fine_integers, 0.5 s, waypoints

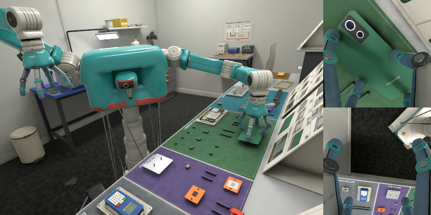R 370 -296 289, 1 0 -100, 0 100 0, 126, tips 0 -73 123, 72 0 123, 0 72 123, -72 0 123. L 518 438 35, 0 0 -100, 80 59 0, 60, tips 0 36 123, 76 0 122, 0 -37 123, -78 0 121. Base. Camera 1065 -90 447, -89 24 -39, 29 95 -7
37034,-29628,28864,1,31313,44,12610,0,-7257,12321,7238,0,12328,0,7240,12327,-7237,0,12328,51764,43764,3459,14144,28032,-36,5997,0,3624,12317,7583,0,12182,0,-3713,12313,-7850,0,12101,0,0,0

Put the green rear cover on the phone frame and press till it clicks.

37012,-29626,28864,1,31310,43,12610,0,-7253,12323,7235,0,12329,0,7235,12329,-7235,0,12329,33399,37713,5952,14133,28004,75,4527,0,2658,12103,7564,0,12195,0,-2378,12011,-7822,0,12116,9,0,-1
